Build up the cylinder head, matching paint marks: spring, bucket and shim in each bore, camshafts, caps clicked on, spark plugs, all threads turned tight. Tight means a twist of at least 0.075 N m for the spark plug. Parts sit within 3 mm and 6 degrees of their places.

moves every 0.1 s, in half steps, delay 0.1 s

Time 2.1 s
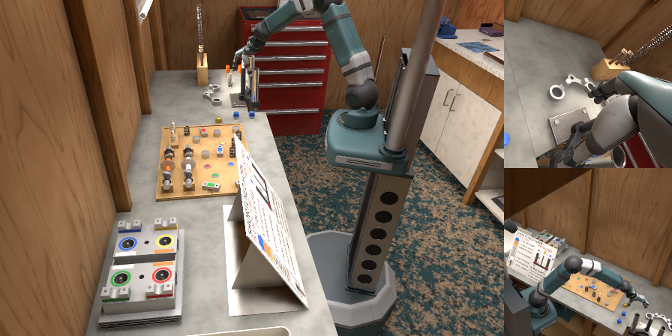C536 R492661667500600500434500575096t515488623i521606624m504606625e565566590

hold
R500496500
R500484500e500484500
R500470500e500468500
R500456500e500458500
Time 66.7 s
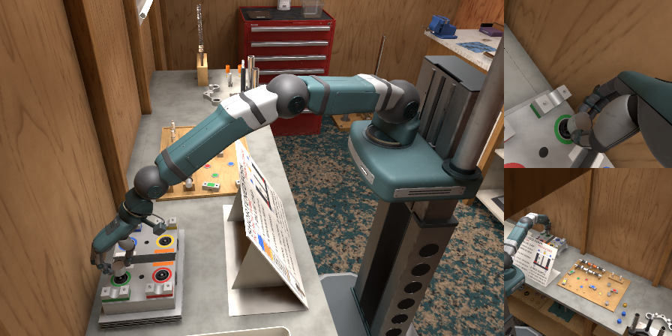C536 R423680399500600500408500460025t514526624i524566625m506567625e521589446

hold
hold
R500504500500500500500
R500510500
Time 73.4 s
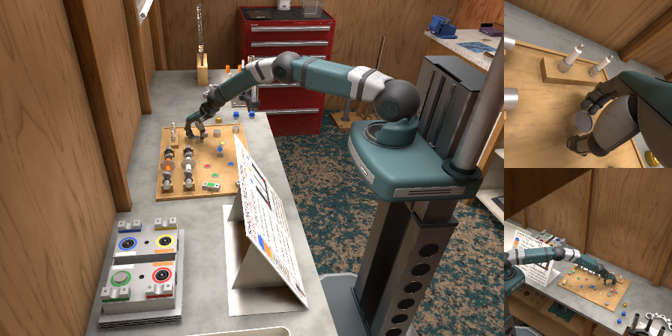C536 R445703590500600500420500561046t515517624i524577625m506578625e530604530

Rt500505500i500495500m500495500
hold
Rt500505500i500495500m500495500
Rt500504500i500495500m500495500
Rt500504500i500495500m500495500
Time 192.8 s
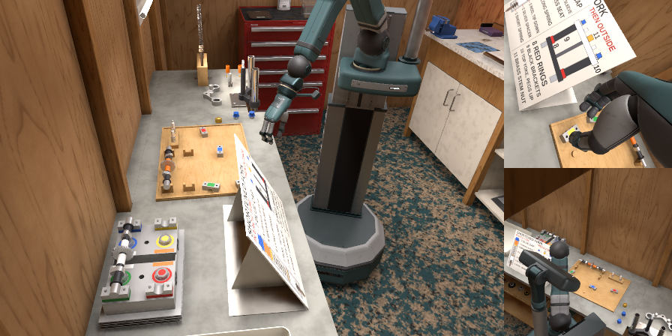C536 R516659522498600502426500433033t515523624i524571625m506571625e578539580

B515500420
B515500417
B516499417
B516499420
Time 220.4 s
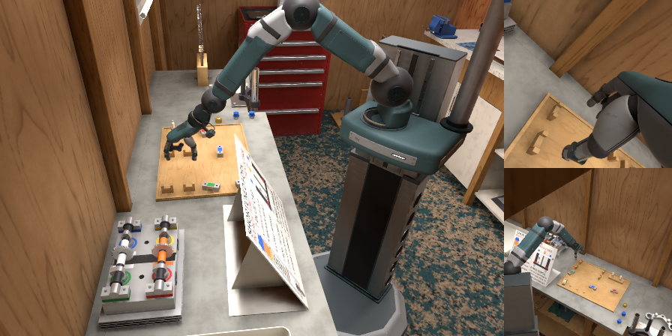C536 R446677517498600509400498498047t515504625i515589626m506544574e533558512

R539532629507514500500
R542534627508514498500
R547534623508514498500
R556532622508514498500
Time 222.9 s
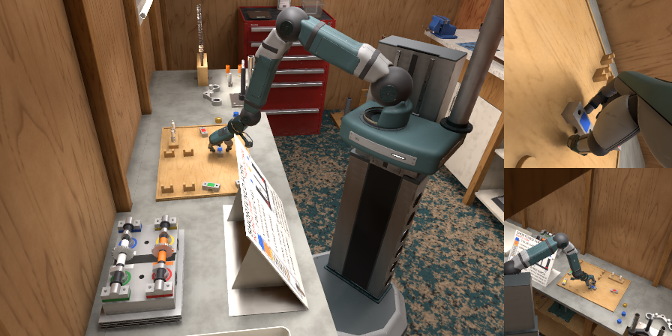C536 R472705568496589545400500491023t515519624i515571625m506543574e531574537

Rt500505500i500495500
Rt500505500i500495500
Rt500505500i500495500
Rt500505500i500495500
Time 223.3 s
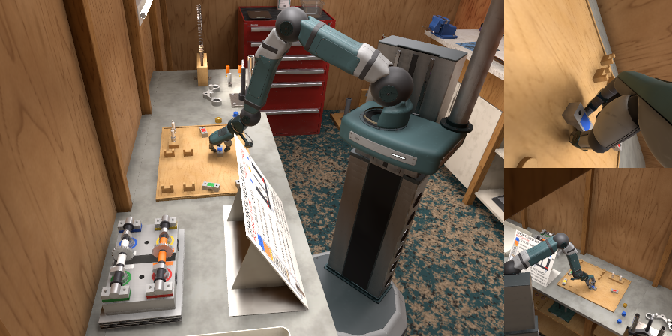C536 R472705568496589545400500491015t515525625i515565626m506543574e531574537

Rt500505500i501494500
Rt500501500i500498500
Rt500504498i501495498m500500499
Rt500508498i501491497m500500497
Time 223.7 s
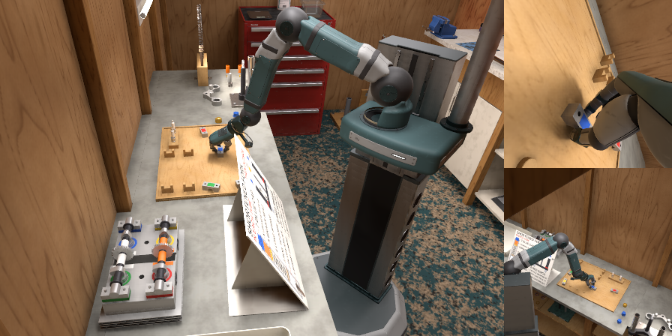C536 R472705568496589545400500491011t515527625i516563626m506543574e531574537

hold
Rt501509498m500500497
Ri501493498m500500497
Rm500500497
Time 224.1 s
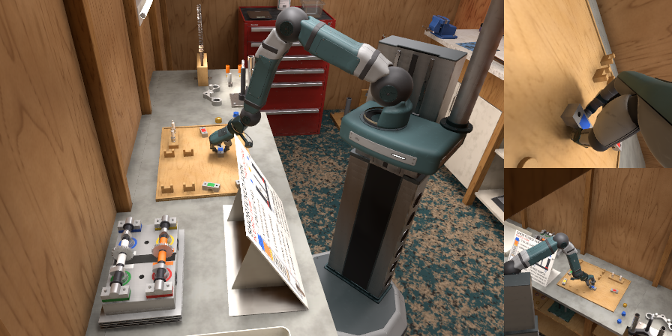C536 R472705568496589545400500491010t516527624i515562625m506544570e531574537

Rt500508498m500500497
hold
R501502498509492501500m500500497
R501504498518484502500
R504504498526478505500m500500497
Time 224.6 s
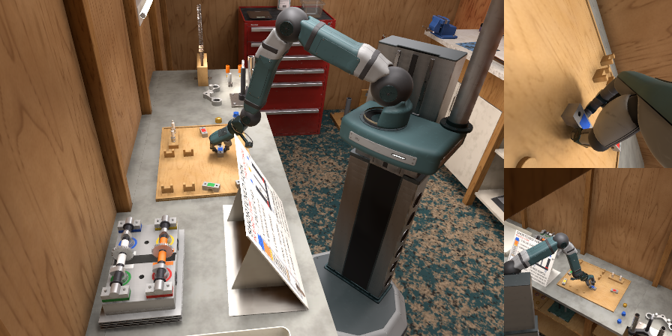C536 R472705568494587548401500487010t515527624i516562625m506544567e531575537

R505506496533474508500
R506506494538474508500t501508498m500501498
R506506494537476510500
R505506496531482511500
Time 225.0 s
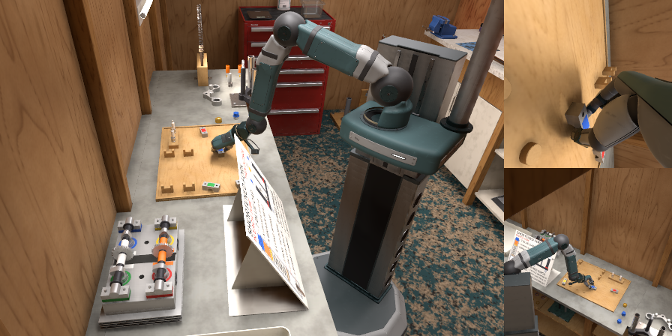C536 R472705568479573565405500469010t515528624i515562625m507544564e528580536

R502504497523488508500t501506499i501494498m500500499
R501504498514494504500t500502500i500498500m500499500
Rt500499500i500501500
Rt500497500i500503500m500500501
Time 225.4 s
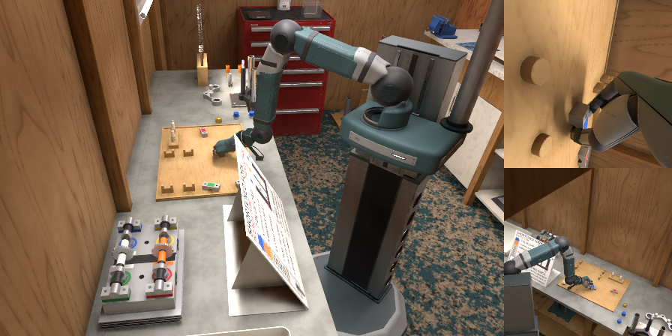C536 R472705568470561573408500462011t515527624i515563626m507544563e527583536

R500500500500500500500t500495500i500505500
Rt500494500i500508500m500499503
Rt500498500i500506500m500499507
Rm500499507
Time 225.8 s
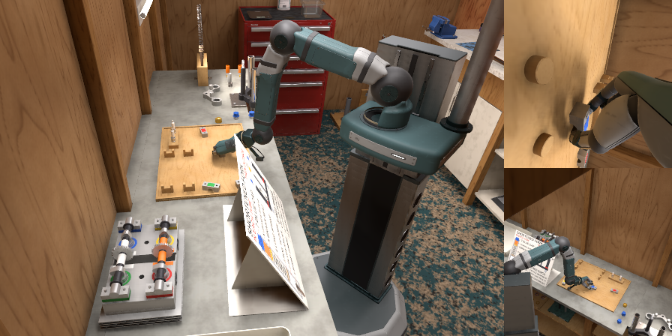C536 R472705568470561573408500462020t515522624i515570626m507543567e527583536

Rm500500506
Rm500501504
Rm500500502
Rm500500502
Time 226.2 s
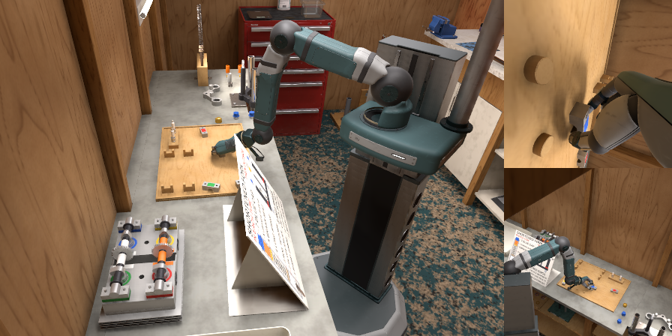C536 R472705568470561573408500462020t515522624i515572626m507543573e527583536

hold
R500496500
R500478500
R502462501497502501500t500494500i500506500
R501460503483510503500t500482500i500517500
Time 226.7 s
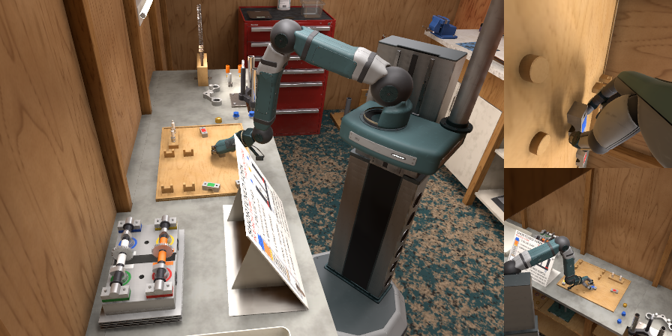C536 R472702568470561573407500462020t515522624i515572626m507543574e528579536

R500468507468520505500i500516500
R498476511455532506500
R499484512444540508500
R500484514438548509500
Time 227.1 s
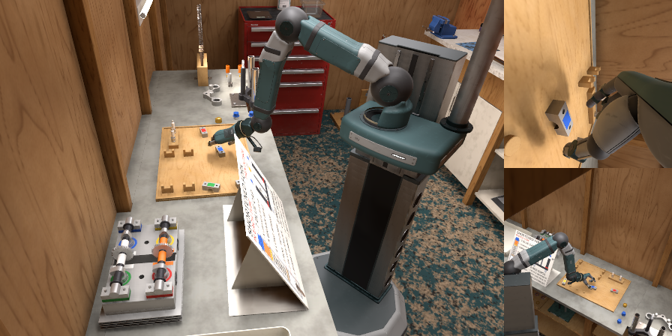C536 R472697569479578559403488481045t515505624i515588626m507543575e532571536

R500484514435554511500i500501500
R502484516435558511500
R502486516436560510500
R502486516443558510500
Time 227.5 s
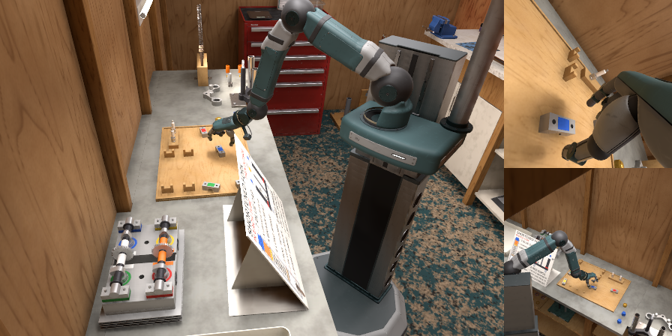C536 R473694570489598518408484534047t515504624i515589626m507543575e536566539

R503490514450554510500
R502492511458546508500
R503494509467538507500
R503494507476530503500
